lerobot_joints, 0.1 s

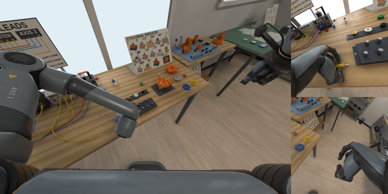R joints 95 121 -81 118 -91 90 -97, 419 -400 284, -1 25 -97, 41 -88 -23, 6, tips 17 30 107, 25 62 109, 6 44 75, -13 40 66. L joints 87 49 -107 130 -133 88 -15, 379 115 -2, 16 -19 -97, -62 -79 5, 11, tips 17 -27 108, 26 -66 109, 6 -44 75, -13 -40 67. Torso joints 649. Base. Camera 125 0 558, 62 0 -78, 1 -100 0
{"right_j1.pos": 94.6, "right_j2.pos": 121.4, "right_j3.pos": -80.7, "right_j4.pos": 118.1, "right_j5.pos": -90.7, "right_j6.pos": 89.9, "right_j7.pos": -96.8, "right_grip.pos": 6, "right_thumb_x.pos": 17.4, "right_thumb_y.pos": 30.2, "right_thumb_z.pos": 107.4, "right_index_x.pos": 25.3, "right_index_y.pos": 61.6, "right_index_z.pos": 109.0, "right_middle_x.pos": 5.6, "right_middle_y.pos": 43.9, "right_middle_z.pos": 74.7, "right_ring_x.pos": -13.1, "right_ring_y.pos": 40.1, "right_ring_z.pos": 66.4, "left_j1.pos": 86.7, "left_j2.pos": 49.4, "left_j3.pos": -107.1, "left_j4.pos": 129.8, "left_j5.pos": -133.4, "left_j6.pos": 87.8, "left_j7.pos": -15.0, "left_grip.pos": 12, "left_thumb_x.pos": 17.1, "left_thumb_y.pos": -27.1, "left_thumb_z.pos": 107.5, "left_index_x.pos": 25.7, "left_index_y.pos": -65.7, "left_index_z.pos": 108.8, "left_middle_x.pos": 5.6, "left_middle_y.pos": -43.9, "left_middle_z.pos": 74.7, "left_ring_x.pos": -13.1, "left_ring_y.pos": -40.3, "left_ring_z.pos": 66.7, "t1.pos": 648.9, "forward.pos": 0.0, "left.pos": 0.0, "turn_left.pos": 0.0}

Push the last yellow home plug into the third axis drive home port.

{"right_j1.pos": 94.7, "right_j2.pos": 121.4, "right_j3.pos": -80.7, "right_j4.pos": 118.0, "right_j5.pos": -90.7, "right_j6.pos": 89.9, "right_j7.pos": -96.8, "right_grip.pos": 6, "right_thumb_x.pos": 17.7, "right_thumb_y.pos": 29.7, "right_thumb_z.pos": 107.5, "right_index_x.pos": 25.4, "right_index_y.pos": 61.5, "right_index_z.pos": 109.0, "right_middle_x.pos": 5.6, "right_middle_y.pos": 43.9, "right_middle_z.pos": 74.0, "right_ring_x.pos": -13.2, "right_ring_y.pos": 40.2, "right_ring_z.pos": 66.3, "left_j1.pos": 86.2, "left_j2.pos": 49.0, "left_j3.pos": -106.8, "left_j4.pos": 129.4, "left_j5.pos": -132.9, "left_j6.pos": 88.5, "left_j7.pos": -13.9, "left_grip.pos": 11, "left_thumb_x.pos": 17.1, "left_thumb_y.pos": -29.1, "left_thumb_z.pos": 107.5, "left_index_x.pos": 25.7, "left_index_y.pos": -63.7, "left_index_z.pos": 108.8, "left_middle_x.pos": 5.6, "left_middle_y.pos": -43.9, "left_middle_z.pos": 75.4, "left_ring_x.pos": -13.1, "left_ring_y.pos": -40.2, "left_ring_z.pos": 67.4, "t1.pos": 648.9, "forward.pos": 0.0, "left.pos": 0.0, "turn_left.pos": 0.0}
